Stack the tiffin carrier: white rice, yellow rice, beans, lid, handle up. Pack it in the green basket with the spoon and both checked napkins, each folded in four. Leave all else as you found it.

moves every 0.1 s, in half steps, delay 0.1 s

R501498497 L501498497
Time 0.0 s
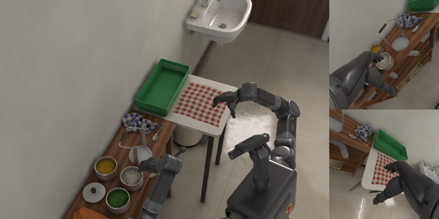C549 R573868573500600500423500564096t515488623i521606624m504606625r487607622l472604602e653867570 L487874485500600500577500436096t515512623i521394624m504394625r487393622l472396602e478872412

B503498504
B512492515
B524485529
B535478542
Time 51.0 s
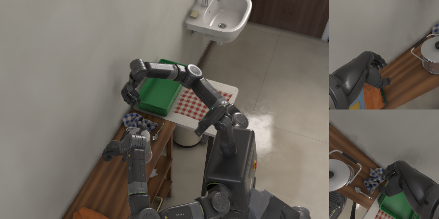C549 R460853572535593490411536526025t515526624i521566626m504566625r488568622l472569609e531833601 L446851490497600502588503452040t515481624i521426625m504426625r488425622l473423610e480829405

R459514400495500487500i500501500e437492419 L467514431502528506500
R459514400495498487500 L467512431502528506500
R460516402496498489500m500501500e448490408 L465514434501528504500
R467530414497500491500e461494423 L470512441503526503500
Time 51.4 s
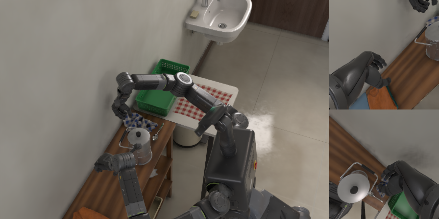C549 R451855552544589488414546524024t515527624i521566625m504566625r488567622l472569609e519832585 L438854475495600504576507435040t515481624i521426625m504426625r488425622l473423610e485838391

R473544431497500492500 L479508452501520504500
R487550464 L489504474501512502500
R496540489
R503522503
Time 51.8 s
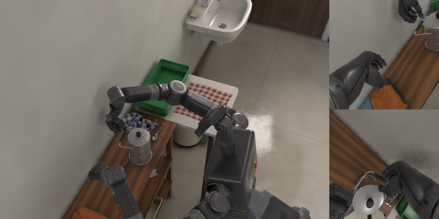C549 R446864539548587487417550524024t515527624i521566625m504567625r488567622l472569609e512833573 L433856467494600507567509426040t515481624i521426625m504426625r488425622l473423610e488843385

hold
R504498501500500500500
hold
hold
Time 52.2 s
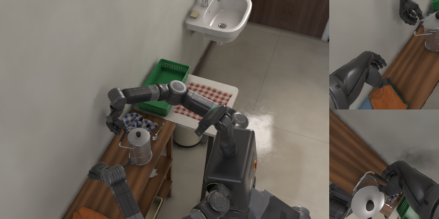C549 R446866540548587487417550524024t515527624i521566625m504567625r488567622l472569609e512834574 L434856467494600507567509426040t515481624i521426625m504426625r488425622l473423610e488843385

hold
hold
R506496504 L504496505
hold
L504496505
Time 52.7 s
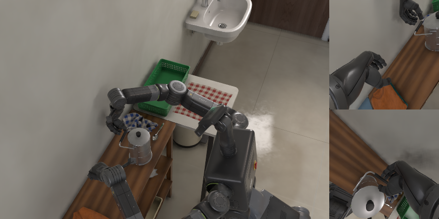C549 R447866540548587487417550524024t515527624i521566625m504567625r488567622l472569609e512835574 L434856468494600506567509426040t515481624i521426625m504426625r488425622l473423610e488843385

hold
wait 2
Li500499500
Lt500505501i500492502m501496501r500503499l500501500
Lt500516502i501482502m501487502r501518490l502512497
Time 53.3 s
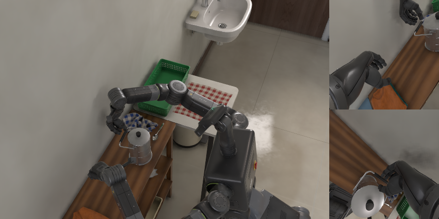C549 R447866540548587487417550524024t515527624i521566625m504567625r488567622l472569609e512834574 L434856468494600506567509426040t515481624i521426625m504426625r488425622l473423610e488843385

Lt500525500i502474499m502476501r502532471l505531484
Lt500525497i502477497m502474499r502529454l506535466
Lm502481498r502516460l504523457
Ll501507468
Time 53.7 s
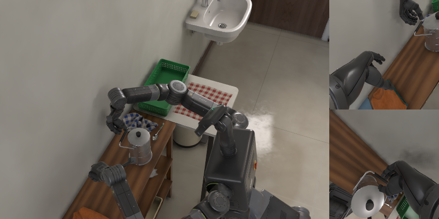C549 R447866540548587487417550524024t515527624i521566625m504567625r488567622l472569609e512834574 L434856468494600506567509426088t515505625i523400626m505403627r489457592l478454593e488843385

Lr500500494
Lr500499495
Ll500500498
Lr500500498
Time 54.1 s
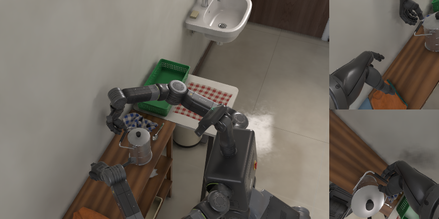C549 R447866540548587487417550524024t515527624i521566625m504567625r488567622l472569609e512834574 L434856468494600506567509426096t515512623i523394624m507394625r490460569l478461561e488843385

Lr500500499
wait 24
R501514504500504500500
R502530506500506500500
R502544506 L503498501
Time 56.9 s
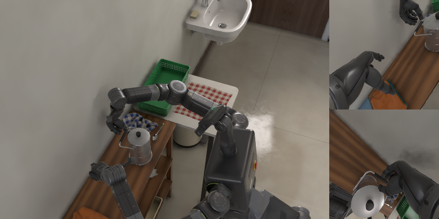C549 R447867540548587486417550524024t515527624i521566625m504567625r488567622l472569609e512835575 L434855468494600506567509426096t515512623i523394624m507394625r490460566l478461560e488842385

R502544506499504503500
R503540503
R503530501500500500500
R503518501
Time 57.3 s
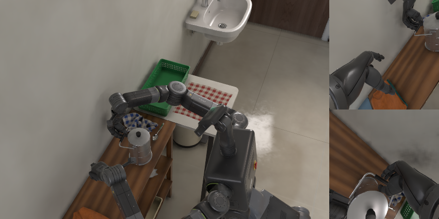C549 R446876541547587484417550527024t515527624i521566625m504567625r488567622l472569609e512840578 L434856468494600506567509426096t515512623i523394624m507394625r490460566l478461560e488843385

R503506501500500500500
hold
Rt500503500i500497500m500497500r500497500l500497500
Rt500505500i500495500m500495500r500495500l500495500
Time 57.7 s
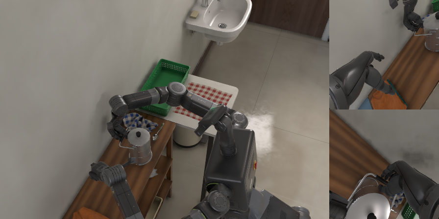C549 R446879541548587485418550527024t515527624i521566625m504567625r488567622l472569609e512842579 L434856468494600506567509426096t515512623i523394624m507394625r490460566l478461560e488843385

Rt500505500i500495500m500495500r500495500l500495500
Rt500505500i500494500m500495500r500495500l500495500
Rt500505500i500494500m500495500r500495500l500495500
Rt500505500i500494500m500495500r500495500l500495500
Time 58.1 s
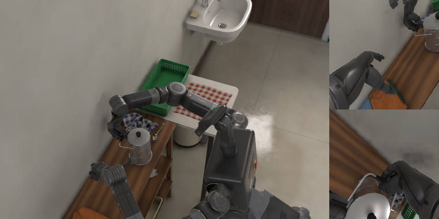C549 R446879541548587485418550527013t515533625i521561626m504561625r488561622l472563609e512842579 L434856468494600506567509426096t515512623i523394624m507394625r490460566l478461560e488843385

Rt500501500i500494500m500495500r500494500l500495500
Ri500497500m500495500r500499500l500495500
Rt500503499i500497499m500499499r500498499l500494500
Rt500509498i500496498r500497499
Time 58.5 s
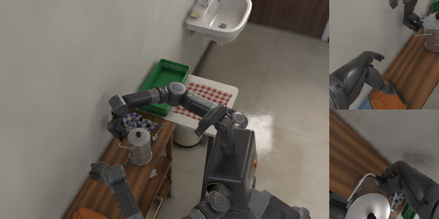C549 R446879541548587485418550527007t515534625i521556626m504556626r487557623l472557609e512842579 L434856468494600506567509426096t515512623i523394624m507394625r490460566l478461560e488843385

Rt501513496i500494498m500499499r500498499
Rt501514496i499494498m500497499r500497499
Rl501498499
Rr501497499
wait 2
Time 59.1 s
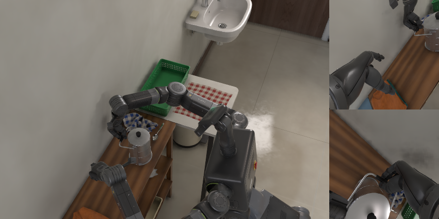C549 R447879541548587485418550526004t515536625i521555626m504556625r487557622l471553609e512842579 L434856468494600506567509426096t515512623i523394624m507394625r490460566l478461560e488843385

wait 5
R504484501502502506500e505486502
R506470500505502513500
R510452498505500519500
R516444496506500523500 L504498501
